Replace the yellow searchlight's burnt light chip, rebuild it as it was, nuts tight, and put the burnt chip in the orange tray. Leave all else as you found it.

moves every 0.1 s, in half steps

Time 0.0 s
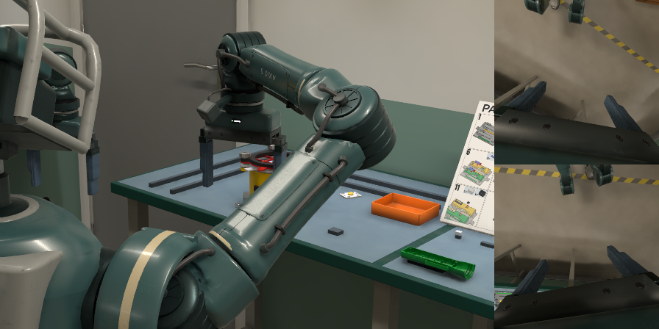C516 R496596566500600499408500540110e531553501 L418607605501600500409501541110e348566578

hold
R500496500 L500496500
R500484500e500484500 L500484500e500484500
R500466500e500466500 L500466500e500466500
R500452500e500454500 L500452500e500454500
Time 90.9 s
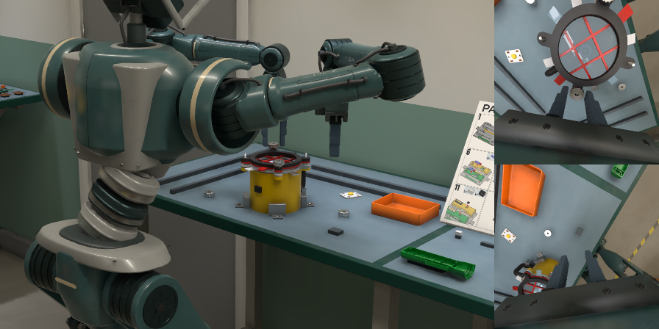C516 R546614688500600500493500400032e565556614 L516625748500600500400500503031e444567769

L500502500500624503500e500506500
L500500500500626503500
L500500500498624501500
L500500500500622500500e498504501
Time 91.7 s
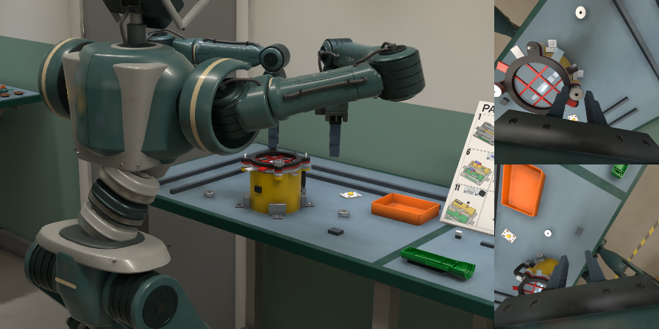C516 R546613688500600500493500400032e565556614 L516625748500600500524500597031e444570770

L502500499501626502500
L500500500498626501500e500502500
L500500500498624501500
L500500500500624500500
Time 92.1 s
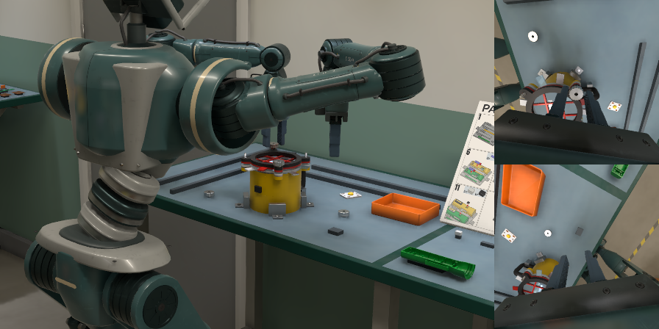C516 R546613688500600500493500400032e565556614 L516625748500600500591500541031e444570770

L500502500500624500500e498504501
L500500500500624500500
L500498500501622502500
L500500500501626502500e502500499
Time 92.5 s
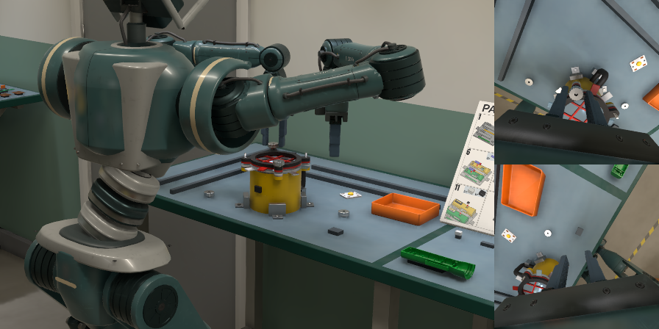C516 R546614688500600500493500400032e565556614 L516625748500600500589500454031e444572770

L500500500498624501500
L500500500498624501500
L500500500500606500490
L500500500500526500500e500496500
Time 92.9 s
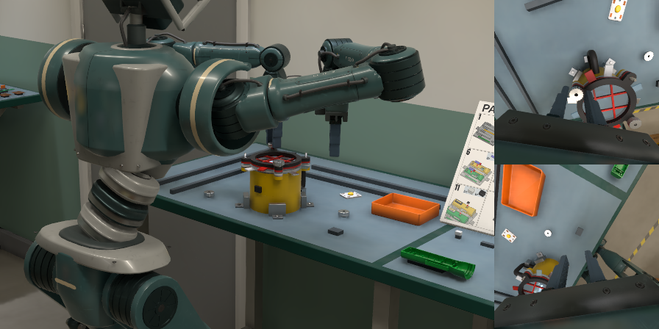C516 R546613688500600500493500400032e565556614 L516625748500600500531500405026e444573770

L500500500500434500500
L500500500500386500500
L500500500502376499500e502494499
L502500499502374499500
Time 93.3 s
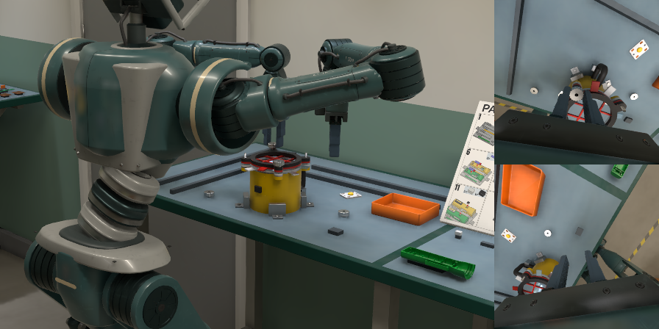C516 R546614688500600500493500400032e565556614 L516625748500600500589500455025e444571770

L502500499502376499500
L502500499499376498500e500496500
L502500499499376498500
L502500499500376497500
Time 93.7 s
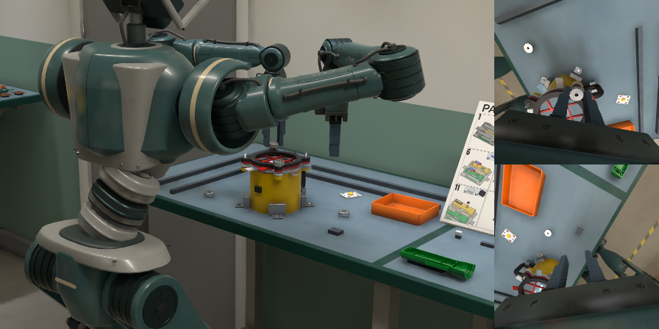C516 R546613688500600500493500400032e565556614 L516625748500600500595500531025e444571770

L502500499502376499500e502494499
L502500499500376497500
L502500499500376497500
L503500500500376497500e502492499
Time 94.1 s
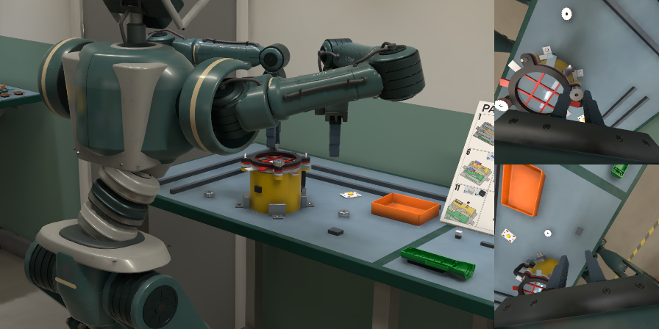C516 R546613688500600500493500400032e565556614 L516625748500600500535500594025e444570770

L503500500500376500500
L503500500502376499500
L503500500502376499500
L503500500500376497500e500494500
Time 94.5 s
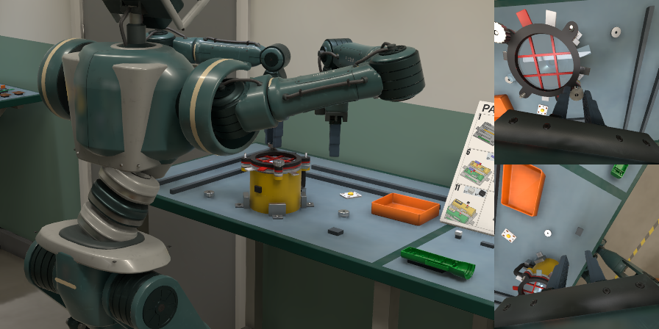C516 R546613688500600500493500400032e565556614 L516625748499600500439500579025e444569769

L503500500500374497500
L501500502500376497500e500492500
L501500502502378499500
L501498502502376499500e499486498
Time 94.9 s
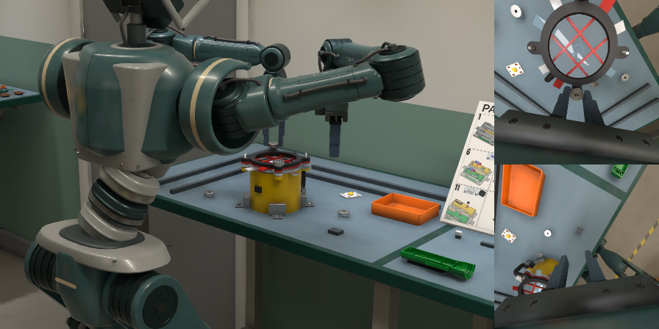C516 R546614688500600500493500400032e565556614 L516625748499600500400499502025e444567769

L500498500502376499500
L500498500500376497500
L500498500500384497500
L500498500500424500500e499490498
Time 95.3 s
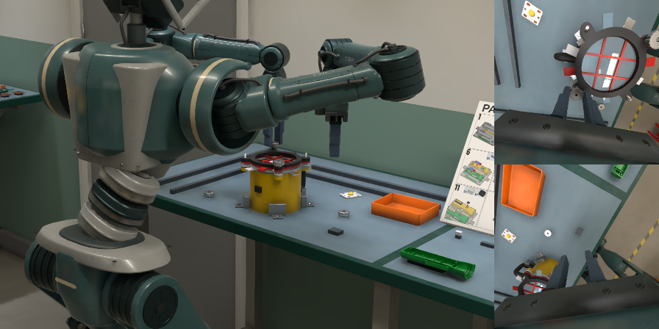C516 R546613688500600500493500400032e565556614 L516624748500600500432500427025e444566769

hold
L500500500500496500500
hold
L500500500500500500490
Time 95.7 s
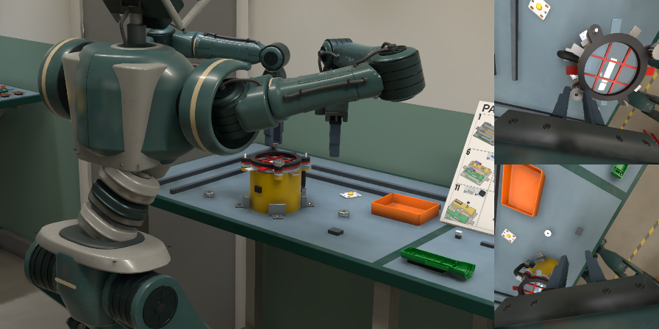C516 R546613688500600500493500400032e565556614 L516624748500600500436500423025e444565769

L500496500
L500490500
L500484500
R497500500 L498480501500502500500
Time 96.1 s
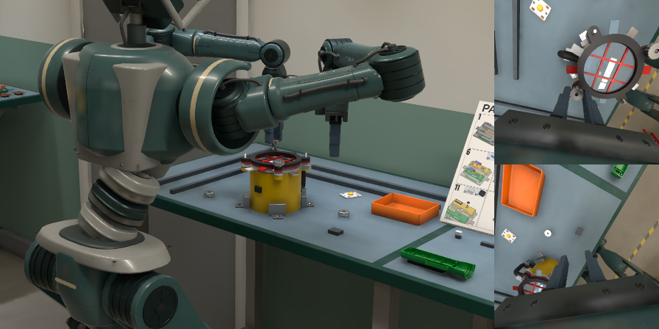C516 R546613688500600500493500400032e565556614 L516622748500600500436500423024e444564769

R485502510 L497478505500518500500
R469504526 L491480511500538500500
R451508544e502474561 L483488514500560500500
R437510555e499468579 L479496518500578500500
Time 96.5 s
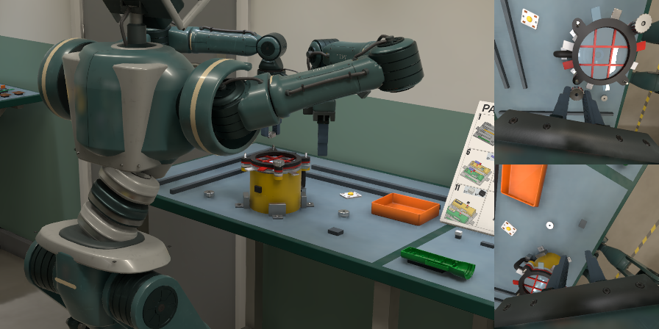C516 R538615694500600500493500400032e565554621 L514618750500600500415500448024e441563770

R426512562e495470593 L476502518498586501500
R422512566 L476502518500588503500
R425512563 L477502519501588502500
R434510555 L477504519500588500500
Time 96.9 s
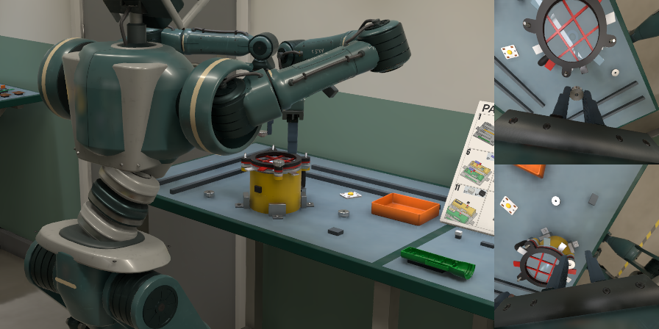C516 R523617707500600499493499400032e563548642 L509619755500600500400500509024e436565773

R449508542 L477504519498588501500e473502512
R465506530 L477502519498588501500
R483502514 L479500518500586500500
R494500505 L476502518500586500500
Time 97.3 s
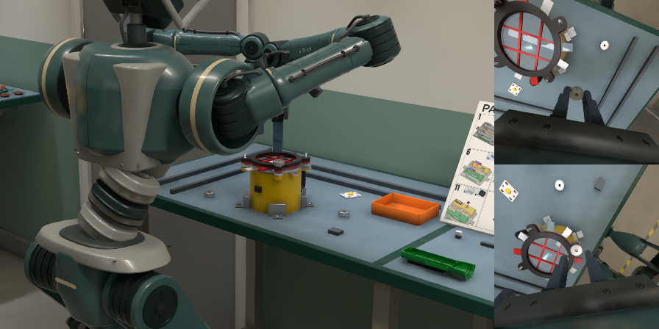C516 R516618712500600500493500400032e560547652 L504619759501600500425500566024e431566775

L476502518500588503500
L479504518500588503500
L480506517500588500500e478506508
L482508515500588500500e475504508
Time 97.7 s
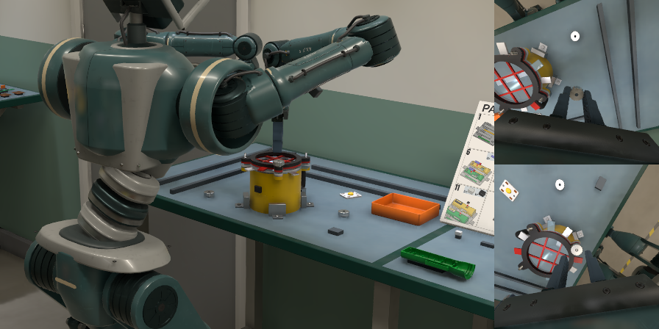C516 R516618712500600500493500400032e560547653 L499620762500600500480500598024e426568777

L482510515500588500500e480506507
L485512513498586501500e485506504
L485512513500584500500
L485520513500576500500
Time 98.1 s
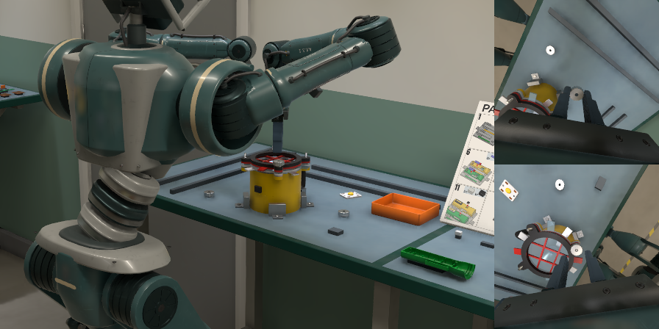C516 R516618712500600500493500400032e560548652 L496623765500600500540500592024e422569779

L482542513500548500500
L482570513
L489594509
L495606504500500500500e497546500
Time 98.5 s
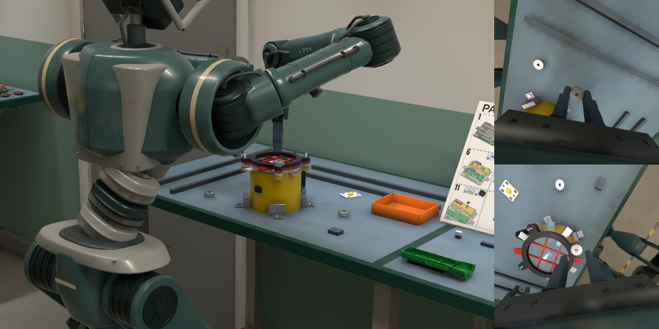C516 R516618712500600500493500400032e560547652 L493639768500600500552500585024e419577780

L500600500500502500500e503540497
L500580500
L500554500
L499532498
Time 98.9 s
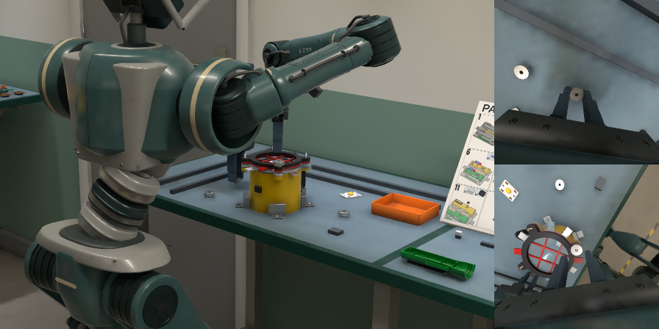C516 R516618712500600500493500400032e560547653 L493654768500600500553500585024e420584779

L500520500
L500518500
hold
hold
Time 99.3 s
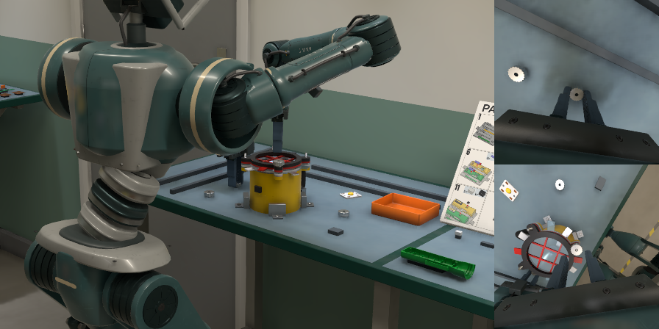C516 R516618712500600500493500400032e560547653 L493656768500600500553500585024e420586779

R503512500500528500500 L500502500500500500510
R503524500500554500500 L500502500500500500508
R503530500500560500500
R502530499500552500500e498502507
